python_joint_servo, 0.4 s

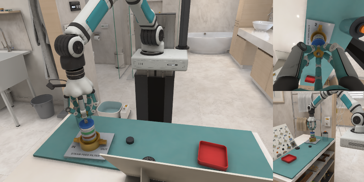R joints 17 37 87 0 56 -157, 635 -179 183, 0 0 -100, -76 65 0, 26, tips 0 -21 146, 20 -6 146, 12 17 146, -12 17 146, -19 -6 146. Torso joints 753. Base. Camera 1131 152 553, -86 -21 -46, -22 98 -4
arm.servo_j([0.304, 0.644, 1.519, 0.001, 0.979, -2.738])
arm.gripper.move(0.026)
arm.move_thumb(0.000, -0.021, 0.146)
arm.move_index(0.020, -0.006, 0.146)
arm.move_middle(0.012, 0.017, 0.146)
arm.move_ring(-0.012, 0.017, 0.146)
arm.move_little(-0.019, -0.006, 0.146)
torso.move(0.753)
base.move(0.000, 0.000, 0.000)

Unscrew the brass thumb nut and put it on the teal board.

arm.servo_j([0.301, 0.566, 1.520, 0.001, 1.058, -2.735])
arm.gripper.move(0.011)
arm.move_thumb(0.000, -0.008, 0.139)
arm.move_index(0.000, -0.001, 0.135)
arm.move_middle(-0.001, 0.002, 0.135)
arm.move_ring(0.001, 0.002, 0.136)
arm.move_little(-0.001, 0.001, 0.135)
